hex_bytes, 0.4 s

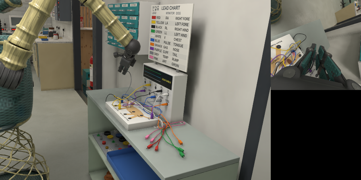R -62 317 1477, -23 70 68, 40 -57 72, 11. Base. Camera 1328, 1 29 96, 100 -4 0

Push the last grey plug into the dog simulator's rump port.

65F64051AA2E725374FFF800800800
